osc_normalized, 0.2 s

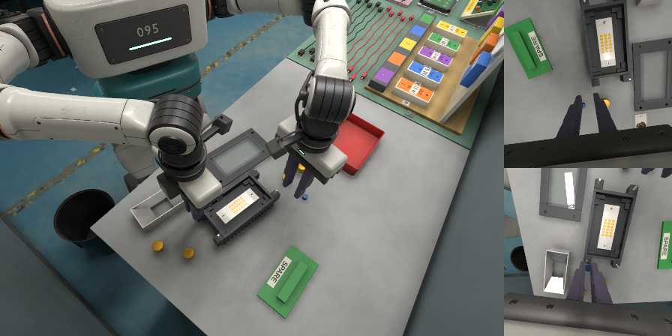R 513 -79 75, -1 -1 -100, 99 16 -1, 12. L 570 134 71, 0 0 -100, -99 -15 0, 25. Base. Camera 762 -142 613, -43 34 -84, 53 85 7

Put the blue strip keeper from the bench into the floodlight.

[0.096, 0.212, -0.042, 0.000, 0.000, 0.000, 1.00, 0.057, 0.178, -0.109, 0.000, 0.000, 0.000, 0.61, 0.000, 0.000, 0.000]
